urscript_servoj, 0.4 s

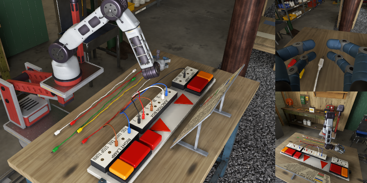R joints -16 43 113 83 76 -65, 722 374 924, -28 93 -26, 96 28 0, 20, tips 18 -18 131, 18 18 131, -18 20 146, -18 -19 147. Torso joints 353. Base. Camera 1449 -960 1807, -45 67 -60, 83 56 1
servoj([-0.2819, 0.7529, 1.9657, 1.4543, 1.3346, -1.1309])
rq_move(215)
set_thumb([0.018, -0.018, 0.131])
set_index([0.018, 0.018, 0.131])
set_middle([-0.018, 0.020, 0.146])
set_ring([-0.018, -0.019, 0.147])
set_torso([0.353])
set_base([0.000, 0.000, 0.0000])

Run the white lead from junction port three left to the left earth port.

servoj([-0.2874, 0.8284, 1.9534, 1.4629, 1.3217, -1.1923])
rq_move(216)
set_ring([-0.018, -0.019, 0.146])
